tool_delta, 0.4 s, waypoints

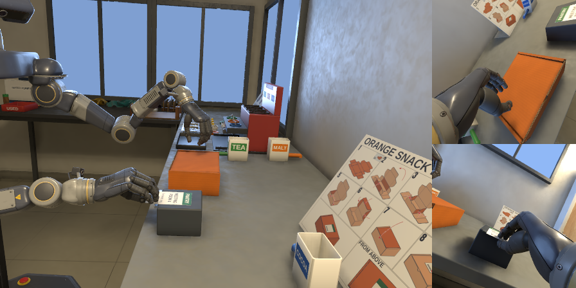R -147 343 744, 76 58 27, 60 -80 3, 4, tips 15 35 125, 21 53 126, 4 57 126, -13 59 122, -28 55 109. L -61 281 1111, -1 100 0, -86 -1 51, 31, tips 15 -23 124, 21 -70 125, 4 -69 125, -12 -71 122, -28 -73 109. Base. Camera 1204, 1 25 97, 100 -6 0

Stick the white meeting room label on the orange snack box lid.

R502522494500500500496t501512497i499492497m500498499r500498500l500494500 L458475489503499547501t500500500i500500500m500499500r500501500l500500500 B500500500
